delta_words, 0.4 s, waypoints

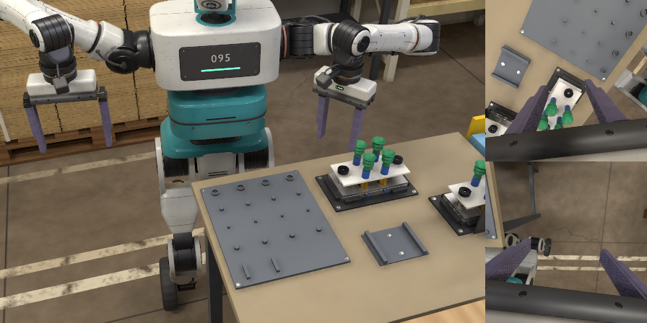R -353 736 950, 0 100 0, -99 0 -17, 128. L 229 778 1028, 1 100 0, -83 0 56, 70. Base. Camera 991, 1 64 77, 100 -1 0

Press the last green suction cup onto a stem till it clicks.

R right 0 tipaway 0 L left 26 up 8 near 11 tipaway 0 close 1 B500500500
